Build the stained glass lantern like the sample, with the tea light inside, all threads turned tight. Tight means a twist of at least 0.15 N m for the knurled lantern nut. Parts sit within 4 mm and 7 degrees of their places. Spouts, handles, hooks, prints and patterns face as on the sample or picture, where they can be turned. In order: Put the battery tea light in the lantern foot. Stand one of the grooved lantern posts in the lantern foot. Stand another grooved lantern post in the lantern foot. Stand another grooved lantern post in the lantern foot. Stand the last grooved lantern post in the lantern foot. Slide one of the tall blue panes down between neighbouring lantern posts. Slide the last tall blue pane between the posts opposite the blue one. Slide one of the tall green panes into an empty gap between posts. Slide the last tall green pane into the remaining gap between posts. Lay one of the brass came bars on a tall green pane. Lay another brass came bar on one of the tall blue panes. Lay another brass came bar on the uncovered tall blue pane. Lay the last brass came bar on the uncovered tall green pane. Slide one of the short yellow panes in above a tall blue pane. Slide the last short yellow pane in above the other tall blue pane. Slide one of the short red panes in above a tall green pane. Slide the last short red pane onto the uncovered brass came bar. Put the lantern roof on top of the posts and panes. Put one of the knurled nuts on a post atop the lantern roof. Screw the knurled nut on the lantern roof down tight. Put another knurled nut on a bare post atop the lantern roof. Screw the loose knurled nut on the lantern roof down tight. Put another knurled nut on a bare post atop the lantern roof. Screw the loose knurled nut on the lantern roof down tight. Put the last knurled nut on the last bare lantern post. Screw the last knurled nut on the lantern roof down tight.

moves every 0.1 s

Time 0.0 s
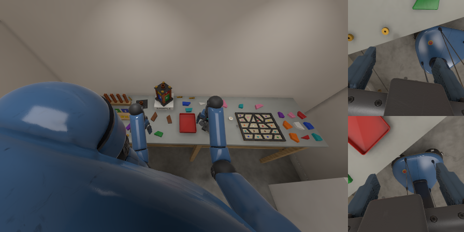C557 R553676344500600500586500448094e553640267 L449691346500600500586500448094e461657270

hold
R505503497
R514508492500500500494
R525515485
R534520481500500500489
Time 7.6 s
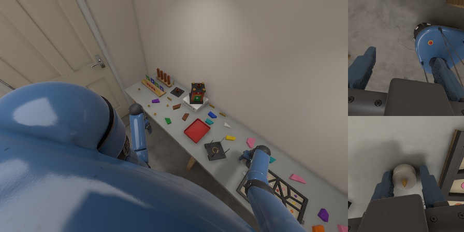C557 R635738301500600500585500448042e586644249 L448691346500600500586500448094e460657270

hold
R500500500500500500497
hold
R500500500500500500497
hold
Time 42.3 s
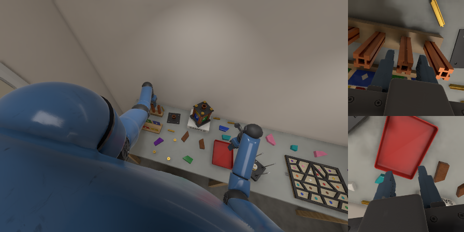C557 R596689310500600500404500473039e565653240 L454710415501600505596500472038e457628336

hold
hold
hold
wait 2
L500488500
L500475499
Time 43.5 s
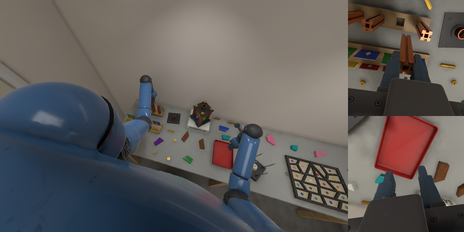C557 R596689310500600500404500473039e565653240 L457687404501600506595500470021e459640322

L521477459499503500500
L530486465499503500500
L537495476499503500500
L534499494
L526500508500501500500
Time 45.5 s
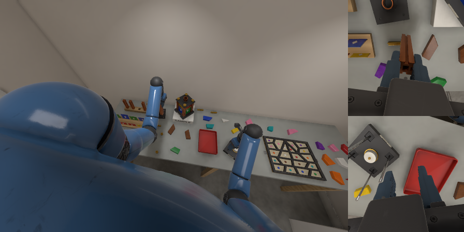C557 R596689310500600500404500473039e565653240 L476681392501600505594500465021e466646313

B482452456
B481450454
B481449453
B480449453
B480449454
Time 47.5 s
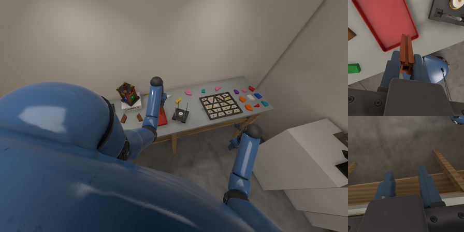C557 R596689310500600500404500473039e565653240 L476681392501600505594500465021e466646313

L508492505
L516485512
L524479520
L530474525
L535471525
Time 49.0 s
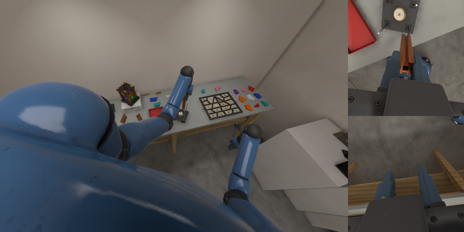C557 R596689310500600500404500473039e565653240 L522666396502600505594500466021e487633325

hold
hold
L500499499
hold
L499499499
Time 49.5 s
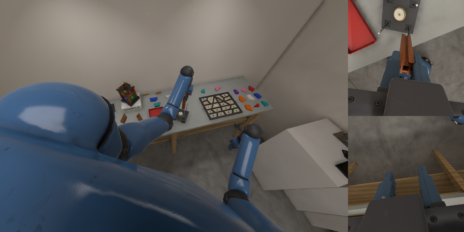C557 R596689310500600500404500473039e565653240 L521666395502600505594500466021e487633325

hold
hold
hold
L505501496
L509503493500501500500
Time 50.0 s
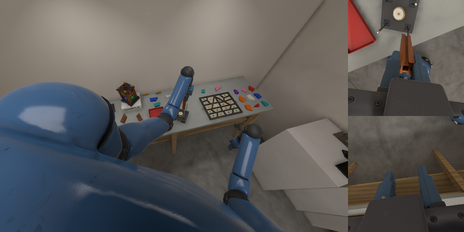C557 R596689310500600500404500473039e565653240 L523667394502600504594500465021e488633324

L506505495
L502505498
L500506499
L499506500
L499504500
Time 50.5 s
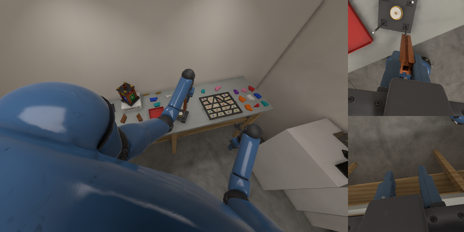C557 R596689310500600500404500473039e565653240 L524670394502600504594499465021e488634323

hold
hold
hold
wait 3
L499499501
hold
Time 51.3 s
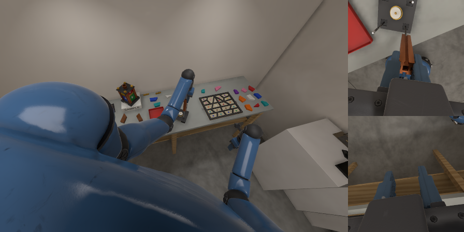C557 R596689310500600500404500473039e565653240 L524670394502600504594499465021e488634323

hold
hold
L499508500
L499519500
L499531499
L499538500
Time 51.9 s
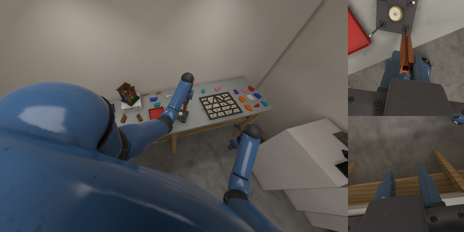C557 R596689310500600500404500473039e565653240 L524678394503600504594499465021e487636322

L499541500
L499541500
L499539500
L499536500
L499527500
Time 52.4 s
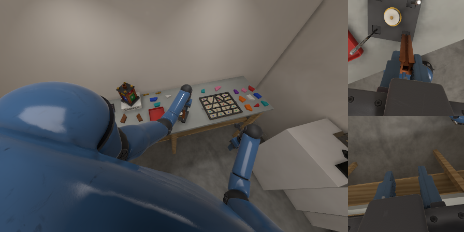C557 R596689310500600500404500473039e565653240 L524700394502600504594499465021e486637320

L499518500
L499511500
L499507500
L499503500
hold
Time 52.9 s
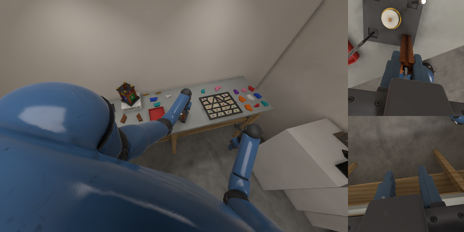C557 R596689310500600500404500473039e565653240 L524707394502600504594500465021e486637320

hold
L499500500500500500510
hold
hold
hold
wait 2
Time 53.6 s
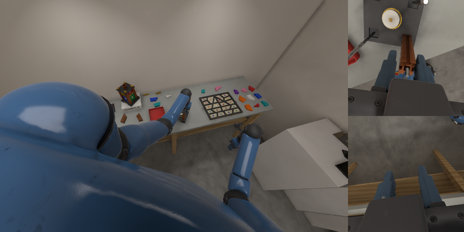C557 R596689310500600500404500473039e565653240 L523707394502600504594500465031e487637320

L500499500
hold
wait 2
R491500503 L500489500
R480500506 L500478500
R469500509 L500466499
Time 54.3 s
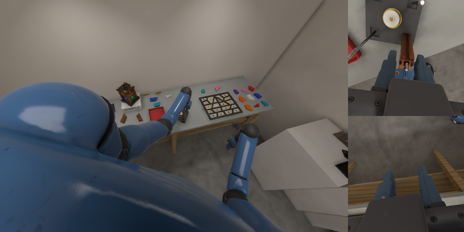C557 R592689311500600500404500473039e563653240 L523702394502600505594500465031e486637320

R461500512 L500457498499500500504
R458500513 L500453495
R460501513 L501455493500500500506
R468501510 L502464492
R477500507 L502474493
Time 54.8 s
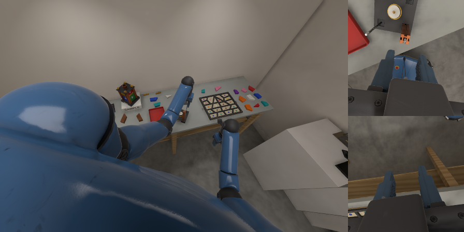C557 R571690318501600499404500473039e558652243 L524679391502600505594499465037e487638319

R488499504 L501487496
hold
R500500500
hold
hold
hold
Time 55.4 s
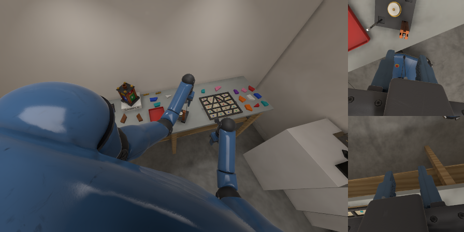C557 R568690319500600500404500473039e557652243 L524676390502600504594500465037e487637319

B501502502
B503507508
B506514516
B510520524
B513527532
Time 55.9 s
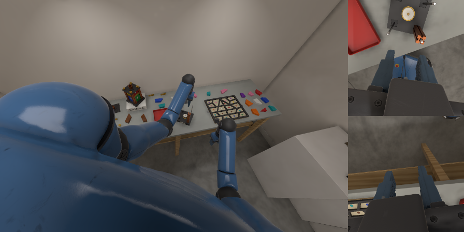C557 R568689320500600500404500473039e557652242 L524675391502600505594500465037e488638320

B516534539
B518540546
B520544552
B521549558
B523553563
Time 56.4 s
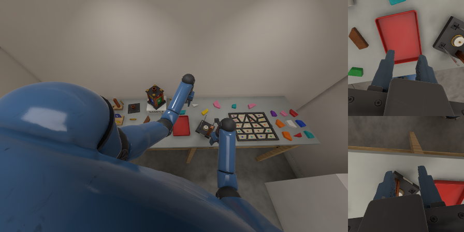C557 R568690319500600500404500473039e558652239 L524676390502600504594500465037e490637317

B524557567
B526560571
B526563573
B527564575
B527564575
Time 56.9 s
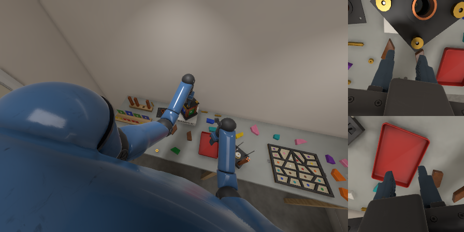C557 R568690319500600499404500473039e559652237 L524676390502600504594500465037e491637316

L498498498 B527564575
B526563574
B526561572
B525559569
B524556565
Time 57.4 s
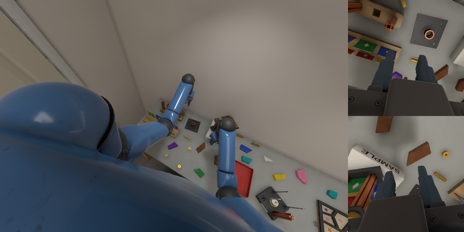C557 R568690319500600499404500473039e560652238 L524676390502600504594499465037e491637316

B522551561
B520546556
B519542550
B517536543
B514530535
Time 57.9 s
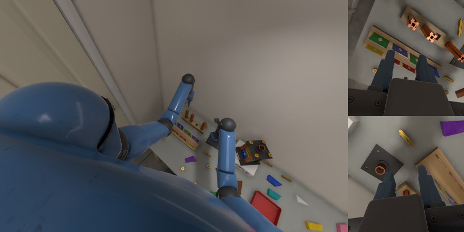C557 R568690319500600499404500473039e559652240 L524676390502600504594499465037e490637317

B511523528
B508517520
B505510513
hold
hold
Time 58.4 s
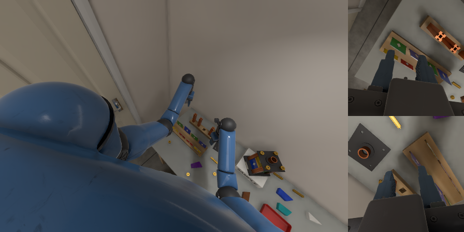C557 R568690319500600499404500473039e558652243 L524676390502600504594499465037e488637319

hold
hold
hold
hold
L504505501500503500500 B500500500
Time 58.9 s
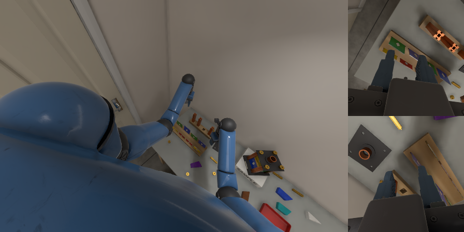C557 R568690319500600500404500473039e557652243 L524676390502600504593500464037e487637319

L511511499500507500500
L518516497500511500500
L524521497500513500500
L526524498501514500500
L525525499501515500500
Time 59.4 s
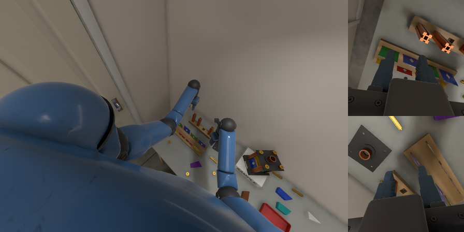C557 R568690319500600500404500473039e557652243 L536687389503600504583500444037e491636320

L524525499500515500500
L523523498500515499500
L519518498500512499500
L513511499501508500500
L507505499501504500500
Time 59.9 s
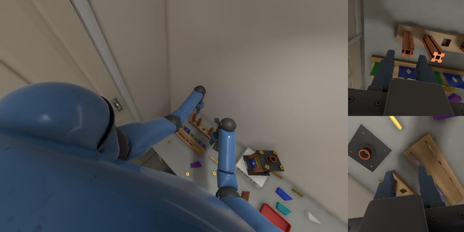C557 R568690319500600500404500473039e557652243 L546697389503600503568500427037e497631322

hold
hold
L499500500
hold
hold
hold
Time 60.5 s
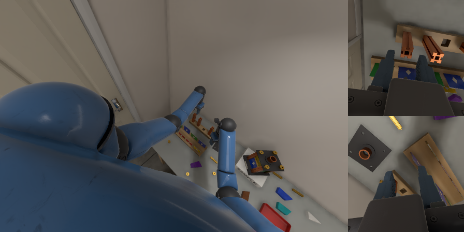C557 R568690319500600500404500473039e557652243 L546697389504600503568500427037e498631321

L501500499
hold
L500500500
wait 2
L500508499
L500516499
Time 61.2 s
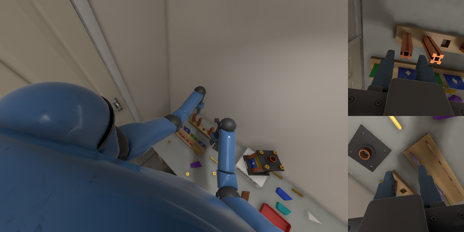C557 R568689319500600500404500473039e557652243 L546699388504600504568500427037e498631322

L500522499
L500524499
L500520499
L500513500
L500506500
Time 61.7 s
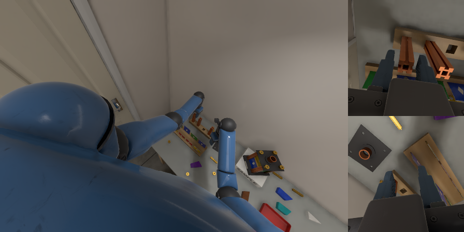C557 R568690319500600500404500473039e557652243 L546710388504600503568500427037e500628324

hold
hold
L500500499500500500463
hold
hold
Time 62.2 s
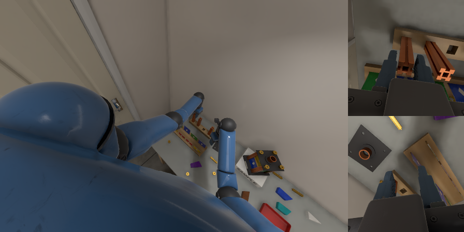C557 R568690319500600500404500473039e557652243 L546710388504600503568500427023e500627324

hold
hold
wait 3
R502501508500497500500 L500490500
R504504518499493500500 L499478500
R507506528499489500500 L495467500500499499500
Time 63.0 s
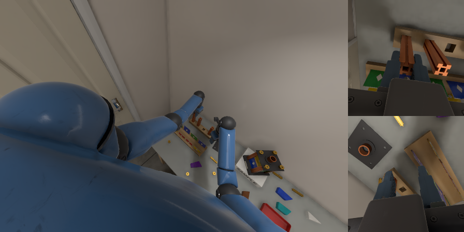C557 R569690323500600499405500468039e558651247 L546706388504600504568500427021e499630322

R509507536499486499500 L489461499500498500500
R509507540499485499500 L479466497500493500500
R509508540499484499500 L470474495499487500500
R510508540499484499500 L471483495499488500500
R509507538499485499500 L478490496500491500500
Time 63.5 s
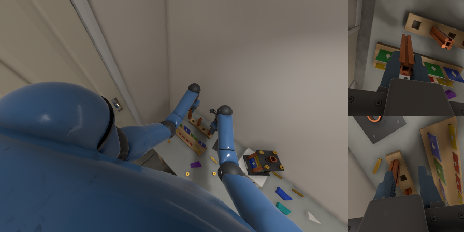C557 R574695344502600496418499442039e561639267 L535690386504600504578499438021e490638316

R508505531500488499500 L489495498500495501500
R506504522500492499500 L497498500
R503502511501496499500
R501500503
hold
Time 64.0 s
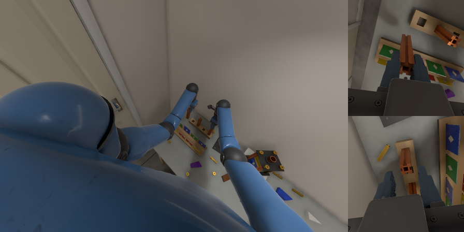C557 R577697354504600496427500432039e562630278 L532689386503600504581500442021e489639315

R500499499500500500500
hold
hold
R500508501
R500517501
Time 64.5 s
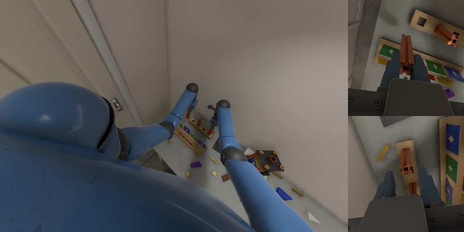C557 R577699355504600496427500432039e563629279 L532689386503600504581500441021e489639316

R500523501
R500525500
R500520500
R500513500
R500506500
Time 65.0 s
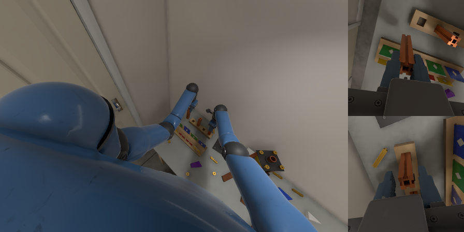C557 R577710355504600496427500432039e564624283 L532689386503600504581500441021e489639315

hold
R500500499 L500499499
R500500499500499500461
hold
hold
hold
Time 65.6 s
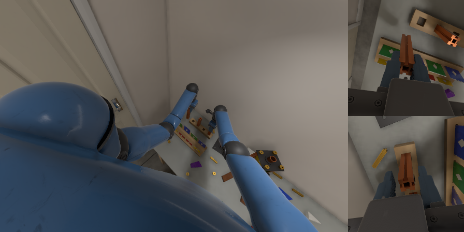C557 R577710355504600496427500431039e564624283 L532689386503600504581500441021e489639316

hold
hold
hold
hold
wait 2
R500488500
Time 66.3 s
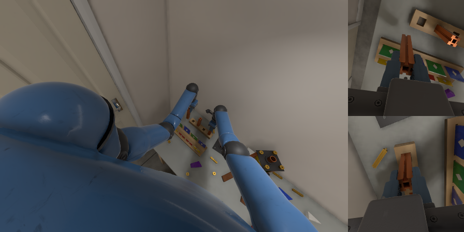C557 R577710355504600496427500431022e564624283 L532689386503600504581500441021e489639315

R500476498
R501468491
R503465482
R505473470 L502497492
R507487457 L507494482
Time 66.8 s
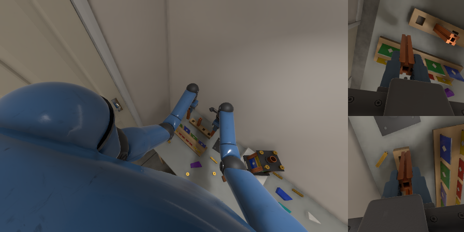C557 R579695345504600496427500431022e563636270 L533688383503600504581500441021e489640314

R508496448 L512490471
R509498446 L517486460
R509499446 L521485455
R508500446 L525485455
R508500447 L528485458
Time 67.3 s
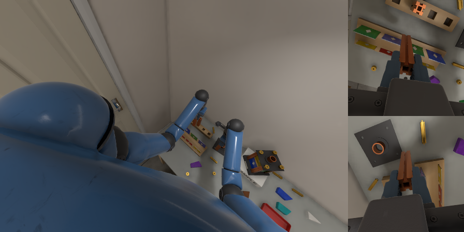C557 R583694316504600496427500431022e561651245 L544681362503600505581500441021e490645303

R509499448 L532485462
R511499448 L536485465
R513500448 L539485468
R517500449 L542485472
R521499451 L545485476
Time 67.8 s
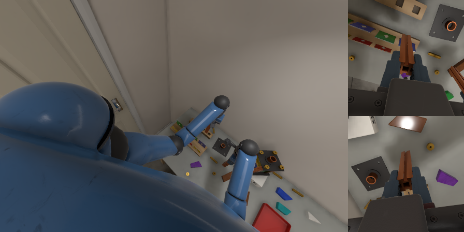C557 R590693287504600496427500431022e557657222 L565673344503600504581500442021e500643298

R527498455 L546485480
R532499459 L547486483499500499500
R537499463 L541488486
R541498467 L532490490
R545498472 L519493494
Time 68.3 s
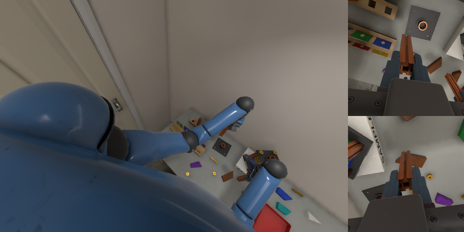C557 R609693266503600496427500431022e553657214 L586667336503600503581499441021e516632298

R548498476 L507497498
R549498478
R549498480
R543498483
R534498487
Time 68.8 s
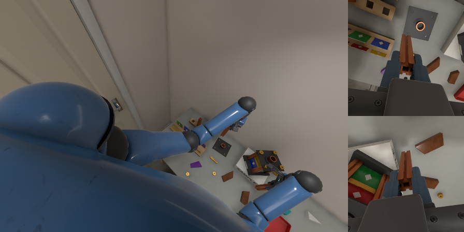C557 R634692255503600496427500431022e564657220 L587667335504600503581499442021e517631298

R522499492
R509499497
hold
hold
hold
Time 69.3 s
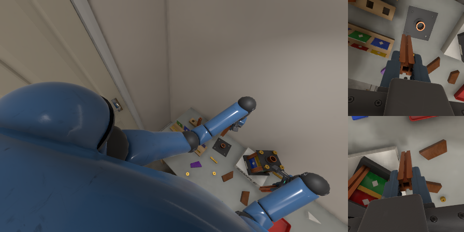C557 R638692253504600496427500431022e568656221 L587667336503600503581499442021e517631298

hold
B496499496
B487495487
B474491476
B462487466
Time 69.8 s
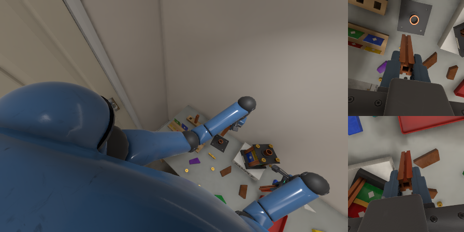C557 R638692252504600495427499431022e568656220 L587667334503600502581499442021e516631297

B454485459
B450484456
B452485457
B458487461
B467490469
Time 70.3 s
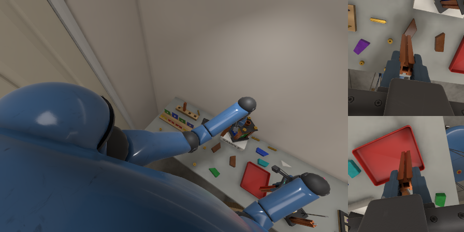C556 R638692255504600497427501431022e568656227 L587666337503600504581500441021e517631303

B479494479
B492497491
B501496492
B504491483
B505483468
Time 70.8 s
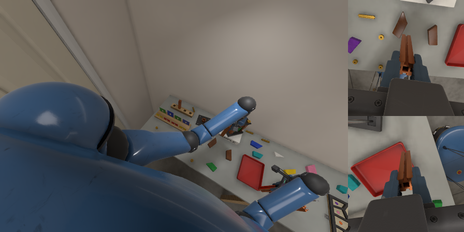C557 R639691253504600495427500431022e568656220 L588667335504600503581498442021e517631297

B506476455
R504501494 B507470444
B507466436
B508463431
B509463429
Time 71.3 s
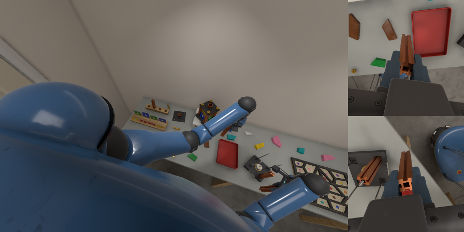C557 R638692254504600496427500431022e565656224 L587667336503600503581499441021e512631300

B509463429
B509465431
B508468436
B507472444
B506477455
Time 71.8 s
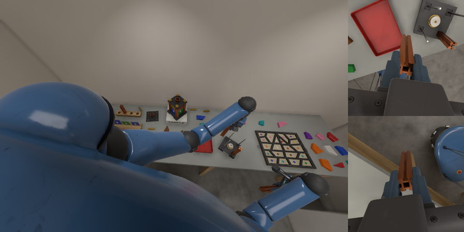C557 R637692254503600496427500431022e565656223 L587667336503600503581500442021e513631299

B505483467
B503490480
hold
hold
hold
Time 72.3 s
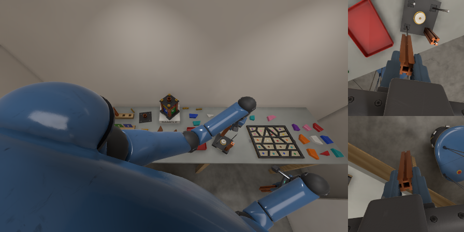C557 R638692253504600496427500431022e568656221 L587667335503600503581499442021e517631298

hold
hold
hold
L503499497 B500500500
L502499496
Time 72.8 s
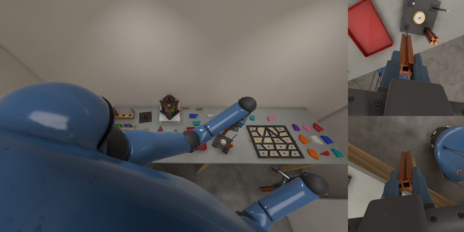C557 R638692254504600496427500431022e567656221 L587667335503600503581499442021e517631299

L500499498500499500500
hold
hold
L500499499
hold
